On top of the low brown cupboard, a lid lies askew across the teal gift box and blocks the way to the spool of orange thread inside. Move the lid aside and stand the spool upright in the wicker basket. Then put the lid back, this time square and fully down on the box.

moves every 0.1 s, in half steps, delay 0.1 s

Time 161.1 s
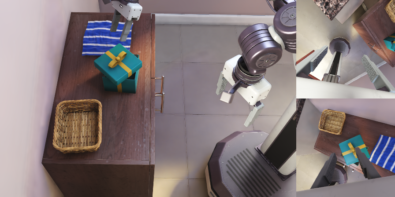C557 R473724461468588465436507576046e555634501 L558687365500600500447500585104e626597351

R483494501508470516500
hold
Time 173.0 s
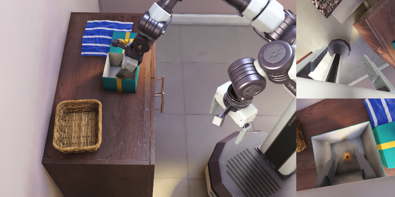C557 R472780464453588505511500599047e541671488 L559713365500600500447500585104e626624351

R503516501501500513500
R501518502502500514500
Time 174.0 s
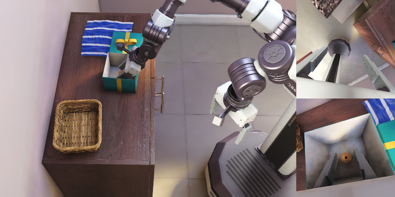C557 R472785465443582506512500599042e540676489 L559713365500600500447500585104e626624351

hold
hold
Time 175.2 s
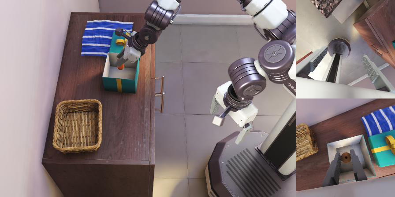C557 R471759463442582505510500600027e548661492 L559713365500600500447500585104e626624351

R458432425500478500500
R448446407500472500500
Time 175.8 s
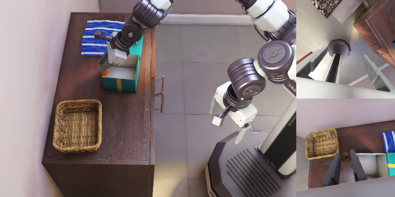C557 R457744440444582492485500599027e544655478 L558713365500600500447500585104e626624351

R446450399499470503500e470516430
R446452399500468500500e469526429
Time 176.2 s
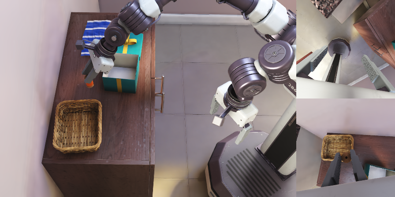C557 R445735418447582479463500593027e538658461 L559713365500600500447500585104e626623351

R464466433499480503500e477534438
R479476455501486502500e479540459
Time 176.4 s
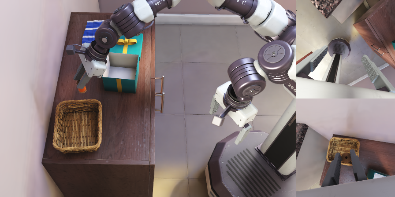C557 R441732412448582476458500591027e537659457 L558713365500600500447500585104e626623351

R491486480e484532479
hold
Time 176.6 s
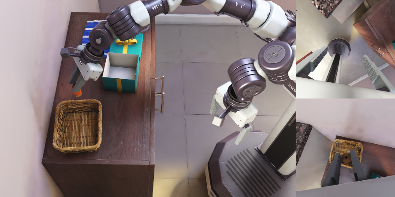C557 R439730408449582474454500589027e535663453 L559713364500600500447500585104e626623351

hold
R504498500
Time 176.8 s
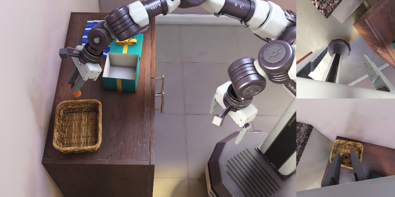C557 R438730408449582474454500589027e534663453 L558713365500600500447500585104e626623351

hold
hold
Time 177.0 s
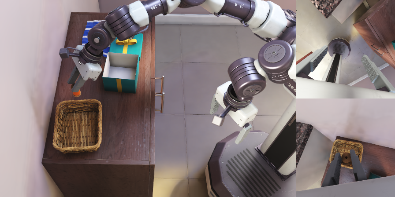C557 R439730408449582474454500589027e534663452 L559713365500600500447500585104e626623351

hold
R506498499
hold
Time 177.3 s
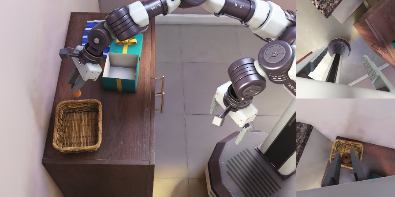C557 R439730408449582474454500589027e534663452 L559713365500600500447500585104e626623351

hold
hold
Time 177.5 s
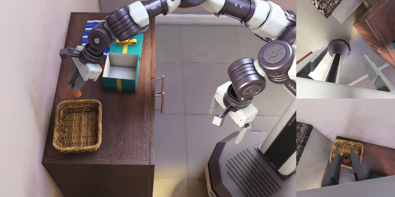C557 R439730408449582474454500589027e535663453 L559713365500600500447500585104e626623351

hold
R504504498e497514493 L504506498e493512499
R504516500e497526493 L504518500e493524499
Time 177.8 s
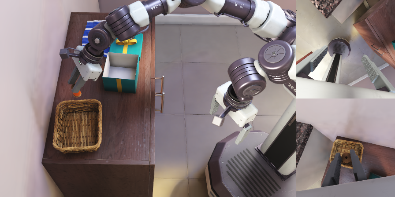C557 R439730408449582474454500589027e534664453 L559714365500600500447500585104e626624351

R504532500e497540493 L504534500e494538501
R504544500e497550495 L502546499e492548502
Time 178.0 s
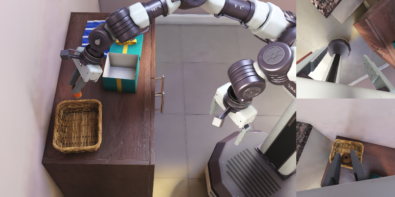C557 R439733408449582474454500589027e534666453 L559717365500600500447500585104e626626351

R504556498e496558495 L502558499e488554499
R504554498e496558495 L504554498e490552498
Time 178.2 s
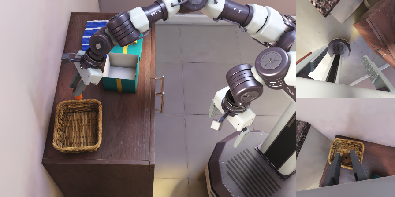C557 R439737408449582474454500589027e534669453 L558721365500600500447500585104e625629351

R503548501e497554493 L504548500e493550499
R504540500e497550495 L504542498e496548502
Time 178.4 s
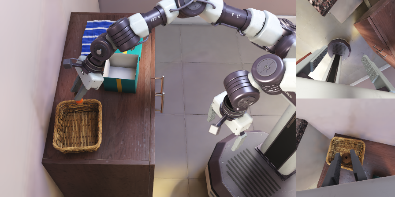C557 R439744408449582474454500589027e534676453 L558727365500600500447500585104e625636351

R504540500e497550493 L504544500e495550503
R504542500e497552493 L504544498e494550501
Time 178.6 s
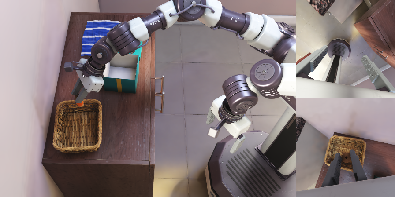C557 R439748408449582474454500589027e534680453 L559732365500600500447500585104e625640351

R503544501e497552493 L502544499e494550501
R502542499e497552493 L502542499e494550501
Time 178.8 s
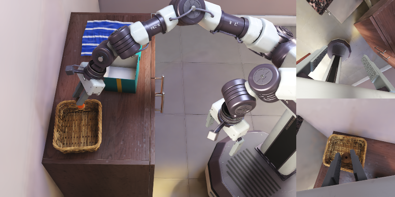C557 R439753408449582474454500589027e534685453 L559736365500600500447500585104e625645351

R504542498e497552493 L503544501e494550501
R504540500e497550495 L504542500e496550500
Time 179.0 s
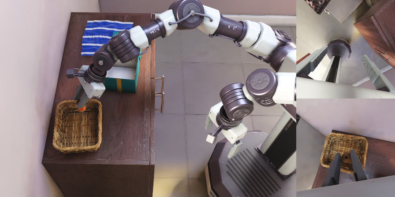C557 R439757408449582474454500589027e534689453 L558740365500600500447500585104e625649351

R504540500e497550495 L504542500e496550502
R504540500e499550494 L504540498e496548502
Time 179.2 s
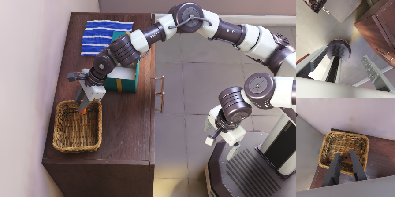C557 R439761408449582474454500589027e534694453 L559744365500600500447500585104e625653351

R504534498e498548492 L502536499e497546504
R504522500e498536492 L502524499e497536504
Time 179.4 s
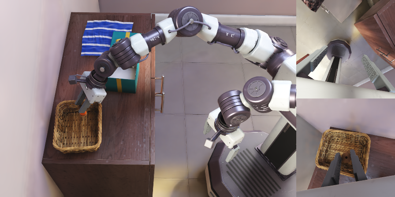C557 R439764408449582474454500589027e534696453 L559747365500600500447500585104e625655351

Le497520504
hold
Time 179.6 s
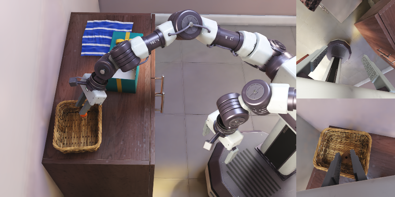C557 R439767408449582474454500589027e535700453 L558750365500600500447500585104e626660351

hold
hold
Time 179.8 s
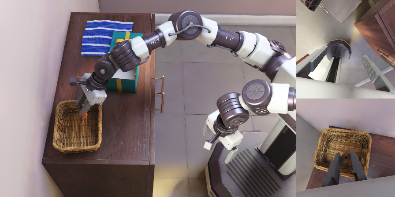C557 R439766408449582474454500589027e535699453 L559749365500600500447500585104e626660351

R502500499
R502500499
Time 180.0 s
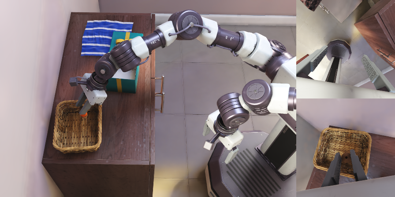C557 R439766408449582474454500589027e535699453 L559749365500600500447500585104e626660351

R504508498
R504522498
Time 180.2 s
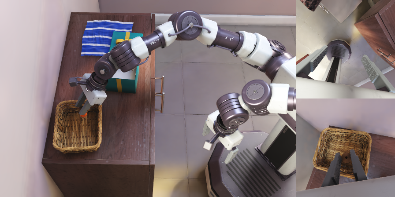C557 R439766408449582474454500589027e534700453 L558750365500600500447500585104e625660351

R504546498500498500500
R502566499
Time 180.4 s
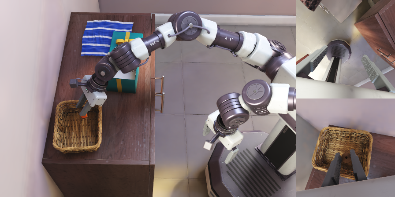C557 R439769408449582474454500589027e534700453 L559750365500600500447500585104e625660351

R502568499
R503556501
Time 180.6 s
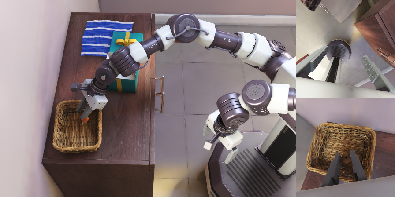C557 R439776408449582473453500588027e533703453 L559750365500600500447500585104e625660351

R505536497498500501500
R506522499498500501521
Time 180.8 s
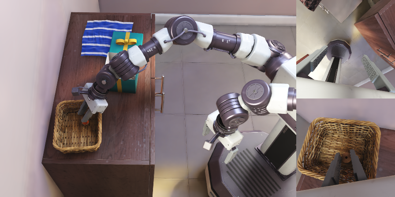C557 R439782408449582473453500588027e532707454 L558750365500600500447500585104e626660351

R504514500
hold
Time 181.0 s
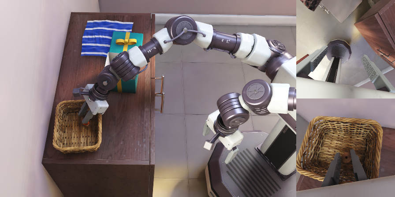C557 R439784408449582473453500588033e531708454 L559749365500600500447500585104e626660351

hold
hold
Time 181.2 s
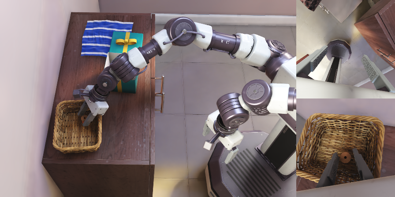C557 R439785408449582473453500588048e531708454 L558750365500600500447500585104e625660351

hold
hold
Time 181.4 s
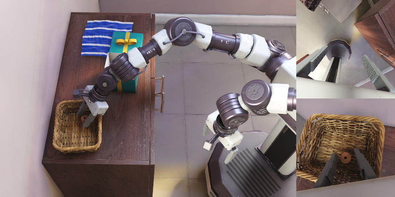C557 R439784407449582473453500588048e531708454 L558750365500600500447500585104e625660351

hold
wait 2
R504482500
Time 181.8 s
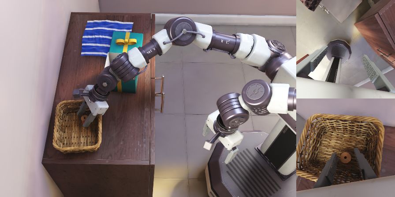C557 R439784408449582473453500588048e531708454 L558750365500600500447500585104e625660351

R506466499502500499500
R510438502
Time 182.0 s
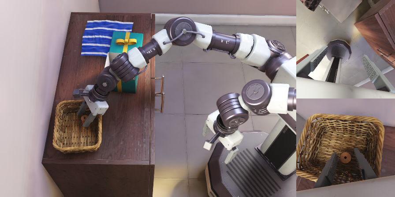C557 R439783408449582473453500588048e532707454 L558750365500600500447500585104e625660351

R514422507502500499490
R522412523500502500500
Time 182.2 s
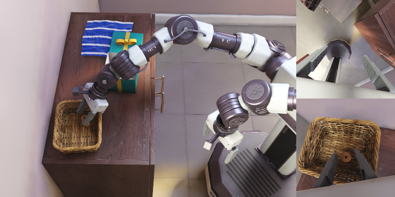C557 R439779408450582473453500588048e532705454 L558750365500600500447500585104e626660351

R529424544500506500500
R537448573501510497500
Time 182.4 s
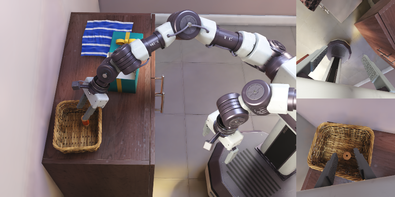C557 R441769410449582474454500589039e536697458 L559750365500600500447500585104e625660351

R540470594501512497500
R540486609501514497500e527488587
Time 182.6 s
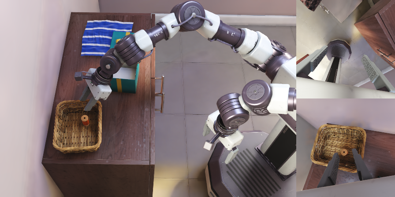C557 R444765415449582475456500590038e537695461 L559750365500600500447500585104e625660351

R542494613501514497500e529496590
R543498615501516497500e529502586
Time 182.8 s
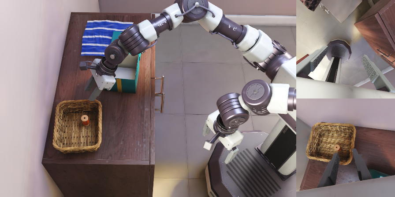C557 R447763425448583477460500592038e540693470 L559750365500600500447500585104e625660351

R542498613501516497500e532504582 L504498498
R542498613503514496500
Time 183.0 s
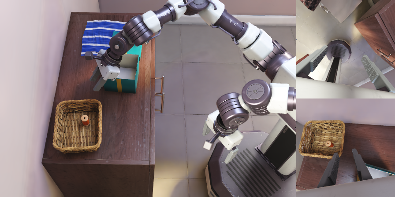C557 R452763439448583481466501594038e546693484 L558750365500600500447500585104e626660351

R542498613503514496500
R543498615502514495500
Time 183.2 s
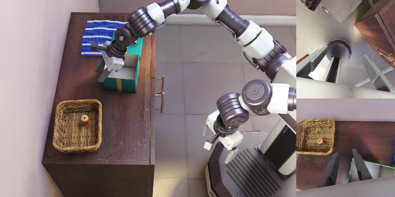C557 R456763450448584484470500595038e550694492 L559750365500600500447500585104e626660351

R543498615500516496500
R542498613501516497500
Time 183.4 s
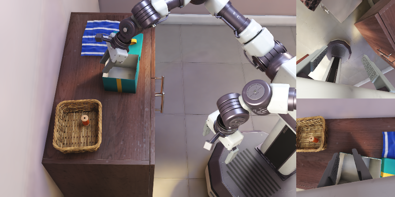C557 R460763461448585486475500597038e554695499 L559750365500600500447500585104e626660351

R543498615501516497500
R543498615503516496500
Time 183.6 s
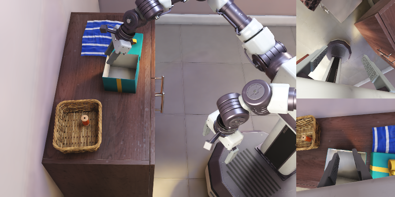C557 R463763472448585489480501598038e558698506 L559750365500600500447500585104e625660351

R542496613503516496500e537536556
R540496614503514496500
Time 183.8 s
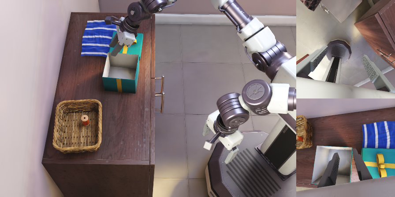C557 R467763483449586492485501599038e562701511 L559750365500600500447500585104e625660351

R541500611501514497500
R537512602501514497500e535526537
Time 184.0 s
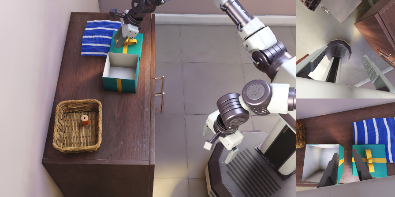C557 R470763491449586493488500599038e564704514 L559750365500600500447500585104e625660351

R534528586502512499500e530526532
R525548563504510498500
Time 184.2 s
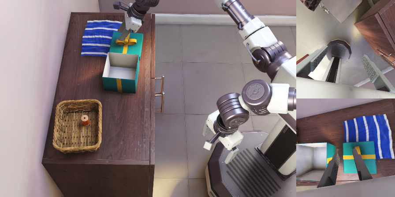C557 R474765503450586496493501600038e569708520 L559750365500600500447500585104e625660351

R518564538
R509562515
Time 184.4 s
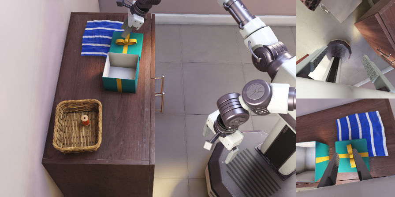C557 R476768507450586498495500600038e570710521 L559750365500600500447500585104e625660351

R504546505
R503522501
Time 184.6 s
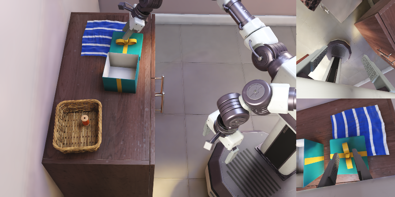C557 R476776509450587498496500600038e571715523 L559750365500600500447500585104e625660351

hold
hold
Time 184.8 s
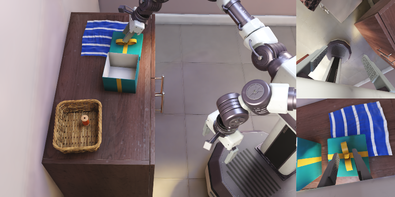C557 R476779510450587499497500600038e571716524 L559750365500600500447500585104e625660351

hold
hold
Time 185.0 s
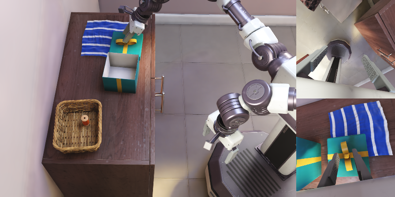C557 R476778509450587499497499600038e571716524 L559750365500600500447500585104e625660351

hold
R504506498
R504514498
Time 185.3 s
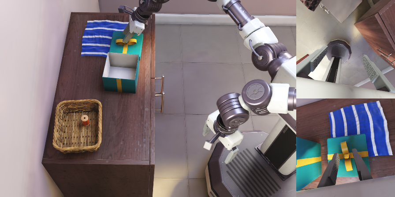C557 R476778510450587499497499600038e571716524 L559750365500600500447500585104e625660351

R501524497498498501500
R502528499
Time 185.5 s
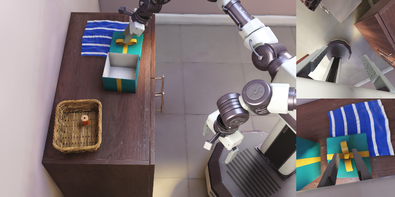C557 R476781509450587498496500600038e571717524 L559750365500600500447500585104e625660351

R502526499
R504522498
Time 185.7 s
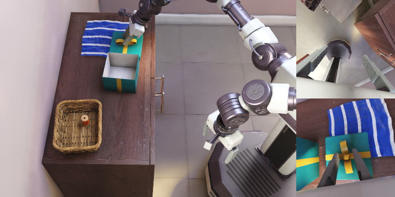C557 R476784509450587498496500600038e571717524 L559750365500600500447500585104e625660351

hold
R502504499
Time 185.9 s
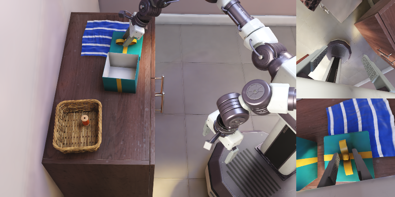C557 R476786509450587498496500600038e571718524 L559750365500600500447500585104e625660351

hold
R503498501500500500473
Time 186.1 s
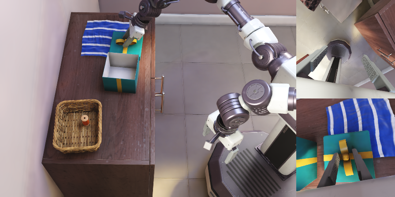C557 R476786509450587498496500600038e571718524 L559750365500600500447500585104e625660351

hold
hold
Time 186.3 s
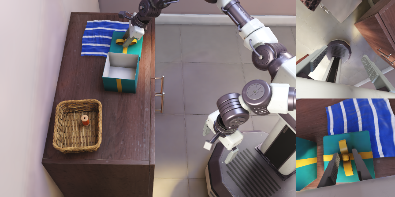C557 R476786509450587498496500600031e571718524 L559750365500600500447500585104e625660351

hold
R504498498
